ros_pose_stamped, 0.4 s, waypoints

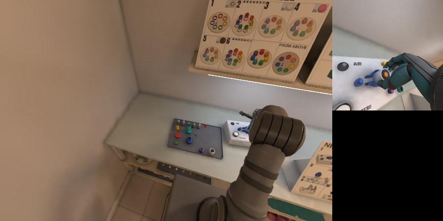R 562 -188 117, 1 1 -100, 77 -64 0, 32, tips 12 16 105, 21 60 106, 5 60 105. Base. Head 17 49. Camera 15 182 734, 63 19 -75, 29 -96 0
pose: {position: {x: 0.5624, y: -0.1878, z: 0.1168}, orientation: {x: -0.905, y: -0.426, z: -0.005, w: 0.002}}
gripper: {position: 0.0316}
thumb: {thumb_x: 0.0125, thumb_y: 0.0160, thumb_z: 0.1046}
index: {index_x: 0.0205, index_y: 0.0600, index_z: 0.1059}
middle: {middle_x: 0.0048, middle_y: 0.0604, middle_z: 0.1053}
base: {forward: 0.0000, left: 0.0000, turn_left: 0.000}
head: {pan: 0.299, tilt: 0.849}

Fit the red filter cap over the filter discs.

pose: {position: {x: 0.5479, y: -0.1407, z: 0.1492}, orientation: {x: -0.905, y: -0.426, z: -0.005, w: 0.001}}
gripper: {position: 0.0530}
thumb: {thumb_x: 0.0125, thumb_y: 0.0061, thumb_z: 0.1046}
index: {index_x: 0.0205, index_y: 0.0725, index_z: 0.1059}
middle: {middle_x: 0.0048, middle_y: 0.0718, middle_z: 0.1053}
base: {forward: 0.0000, left: 0.0002, turn_left: 0.000}
